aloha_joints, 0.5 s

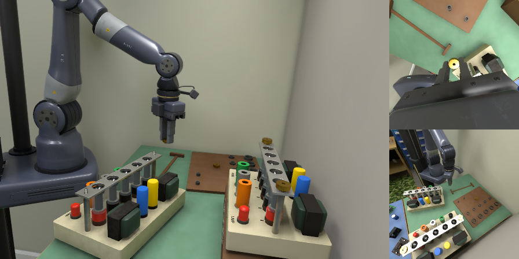R joints 34 15 101 0 63 -49, 355 -195 965, 1 0 -100, 25 -97 0, 25. Torso joints 449. Base. Camera 33 -991 1255, 44 85 -29, 89 -44 7
[0.589, 0.260, 1.769, 0.009, 1.108, -0.849, 0.22, 0.449, 0.000, 0.000, 0.000]

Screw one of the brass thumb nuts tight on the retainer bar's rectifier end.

[0.942, 0.187, 1.759, -0.001, 1.192, -1.607, 0.17, 0.449, 0.000, 0.000, 0.000]
